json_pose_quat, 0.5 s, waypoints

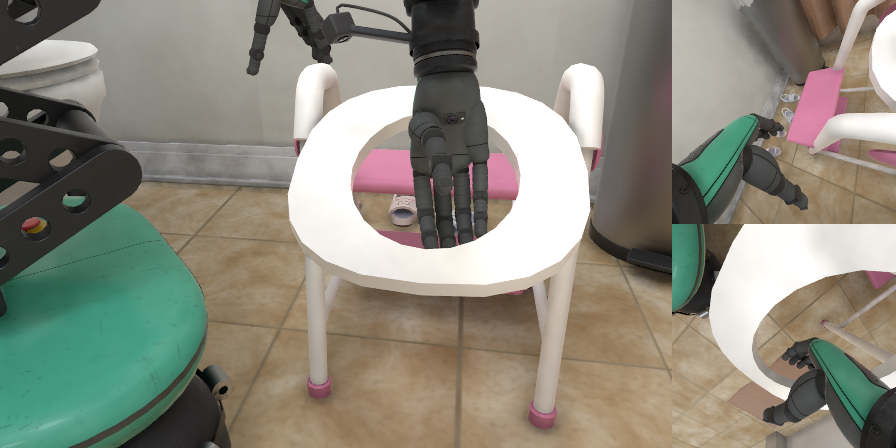R 395 -327 366, -51 -74 -45, 30 34 -89, 79, tips 15 0 125, 21 94 126, 4 94 125, -13 95 122, -28 95 107. L 462 68 442, 0 0 -100, -100 0 0, 96, tips 15 12 123, 21 -106 124, 4 -106 125, -13 -107 122, -28 -104 102. Camera 81 -658 583, 47 76 -44, 84 -54 -4
{"right": {"position": [0.395, -0.327, 0.366], "rotation": [0.143, -0.273, -0.806, 0.505], "gripper": 0.079, "thumb": [0.015, 0.000, 0.125], "index": [0.021, 0.094, 0.126], "middle": [0.004, 0.094, 0.125], "ring": [-0.013, 0.095, 0.122], "little": [-0.028, 0.095, 0.107]}, "left": {"position": [0.462, 0.068, 0.442], "rotation": [0.001, -0.707, 0.707, 0.001], "gripper": 0.096, "thumb": [0.015, 0.012, 0.123], "index": [0.021, -0.106, 0.124], "middle": [0.004, -0.106, 0.125], "ring": [-0.013, -0.107, 0.122], "little": [-0.028, -0.104, 0.102]}}

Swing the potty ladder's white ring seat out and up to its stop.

{"right": {"position": [0.402, -0.326, 0.428], "rotation": [0.091, -0.296, -0.884, 0.349], "index": [0.021, 0.094, 0.125], "middle": [0.004, 0.093, 0.125], "ring": [-0.013, 0.094, 0.122]}}
